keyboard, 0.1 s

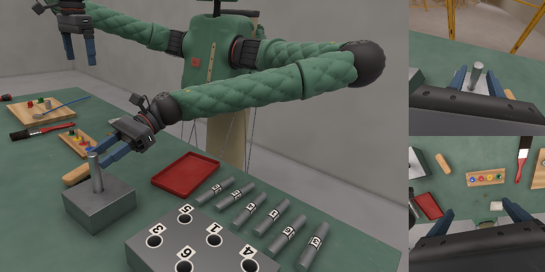R -369 140 790, 0 100 0, -80 0 60, 110. L -225 304 489, -65 34 -67, -72 0 70, 45. Camera 450, 2 44 90, 100 -4 0

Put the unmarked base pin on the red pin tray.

L> a2 f1 s2
